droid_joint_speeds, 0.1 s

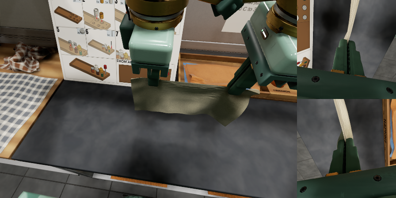R joints 121 38 -73 126 158 -129 49, 401 -129 190, 8 2 -100, 100 0 8, 2. L joints 126 18 -78 115 152 -123 52, 401 28 190, 9 0 -100, -100 0 -9, 2. Torso joints 183. Base. Head 8 54. Camera 212 11 384, 58 9 -81, 15 -99 0

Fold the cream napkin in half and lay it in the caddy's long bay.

[-0.05, 0.59, 0.07, 0.13, -0.01, -0.22, -0.35, 1.00, 0.09, -0.57, -0.11, -0.53, -0.23, 0.00, -0.02, 1.00, -0.002, 0.000, 0.000, 0.00, 0.00, 0.00]
